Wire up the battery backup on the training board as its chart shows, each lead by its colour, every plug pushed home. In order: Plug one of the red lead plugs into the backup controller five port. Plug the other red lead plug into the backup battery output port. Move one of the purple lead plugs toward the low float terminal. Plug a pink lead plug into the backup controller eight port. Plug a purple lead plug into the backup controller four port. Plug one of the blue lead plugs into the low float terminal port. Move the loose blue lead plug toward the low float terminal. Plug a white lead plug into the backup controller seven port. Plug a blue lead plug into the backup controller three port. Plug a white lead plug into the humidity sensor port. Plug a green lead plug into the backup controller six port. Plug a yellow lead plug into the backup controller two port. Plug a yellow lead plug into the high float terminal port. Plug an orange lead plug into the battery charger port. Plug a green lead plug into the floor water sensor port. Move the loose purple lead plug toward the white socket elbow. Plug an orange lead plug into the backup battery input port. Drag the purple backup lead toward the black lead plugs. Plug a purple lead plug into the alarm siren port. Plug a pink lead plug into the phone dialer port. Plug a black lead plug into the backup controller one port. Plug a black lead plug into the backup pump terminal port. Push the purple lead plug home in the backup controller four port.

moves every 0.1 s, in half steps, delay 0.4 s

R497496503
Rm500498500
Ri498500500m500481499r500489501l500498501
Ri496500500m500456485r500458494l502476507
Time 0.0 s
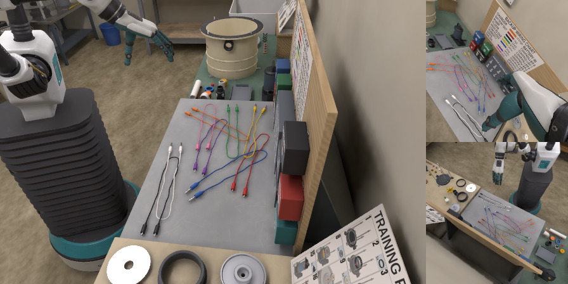C540 R453585447500600500597500526096t515488623i521606624m504606625r487607622l472604602e350541428

Ri495500500m502445462r502437467l506446496
Rm502459456r503450448l507439468
Ri498500500m502483469l505462455
Rl501489465
Rm500499494l500500486
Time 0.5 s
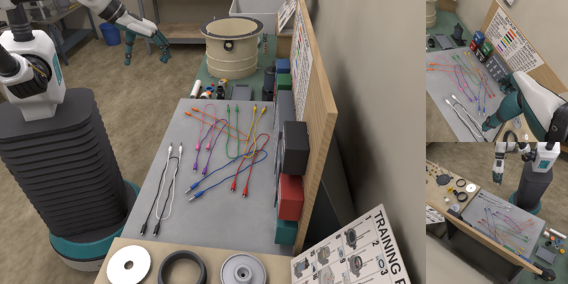C540 R453585448500600500597500526085t515488623i518605624m504572617r487576620l473589608e350541428

Rm500500496r500501495l501500495
R497492500l501501497
R496480502l500501497e498488493
R494464500r500500499l500501499e497470495
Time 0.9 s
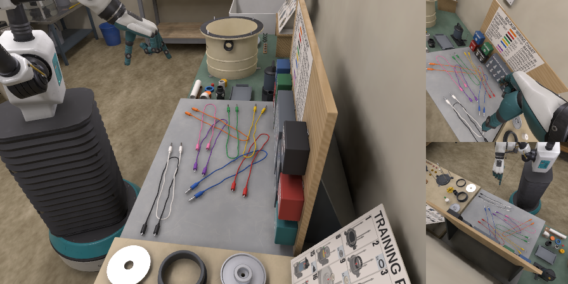C540 R453585448500600500597500526071t515488623i515605624m506544578r490540571l478538564e350541428

R494448500500500497500e497454497
R494442500e497452500
R492440501500500497500e493454499
R489440501500500497500e490458494
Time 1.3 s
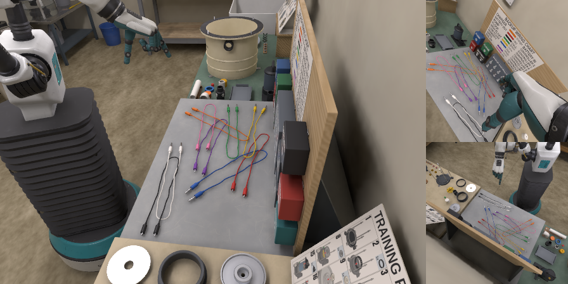C540 R453583447500600500597500526072t515488623i515605624m506544575r490541566l479539560e350540429

R487440499501500496500e485460490
R487442499e486460488
R486438498501500496500e485458490
R487440499e487458491
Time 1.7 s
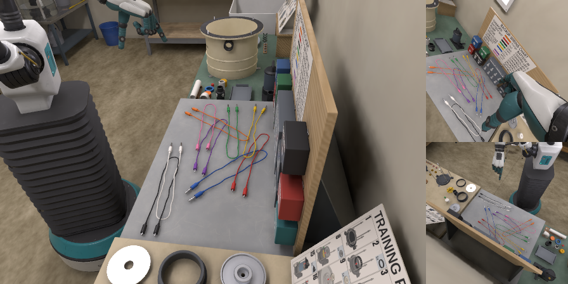C540 R451571447501600500597499526072t515488623i515605624m506544575r490540566l479539560e348530430

R489442501e488460489
R489444501501500498500e489458491
R492444501500500497500e489460488
R492452501500500497500e492462485
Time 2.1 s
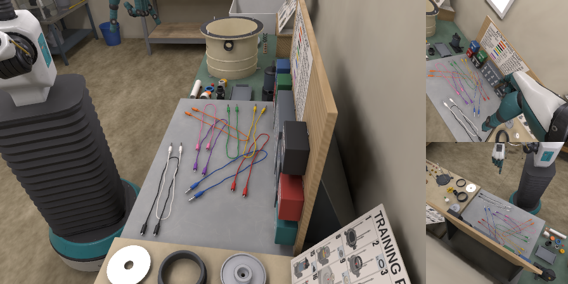C540 R449559446504600501597496526072t515488623i515605624m506544575r490540566l479539560e345520429

R496466502e495470482
R497484503
hold
hold
